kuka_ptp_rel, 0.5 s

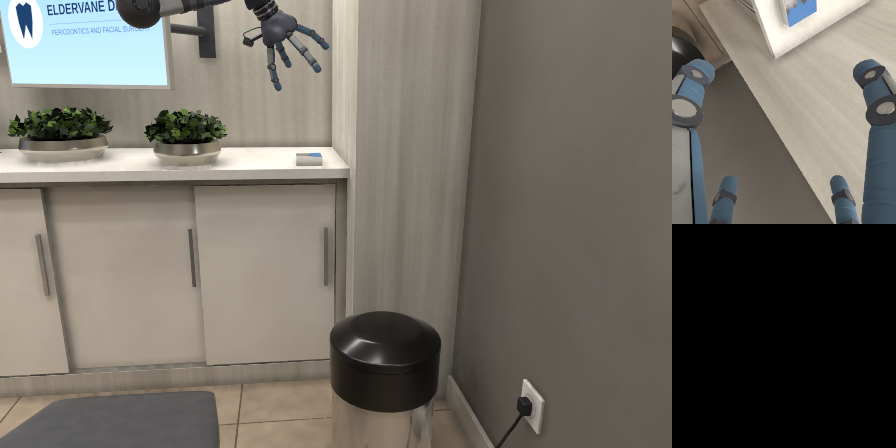R joints -21 16 101 -27 -77 28, 471 242 1054, 54 31 -78, 74 27 61, 150, tips 0 -86 147, 86 0 147, 0 86 147, -86 0 147. Torso joints 554. Base. Camera 403 -1146 1012, 11 96 -27, 99 -12 1

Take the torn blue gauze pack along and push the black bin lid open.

PTP_REL {A1 2.54, A2 -5.23, A3 5.18, A4 -8.99, A5 11.83, A6 -32.43}
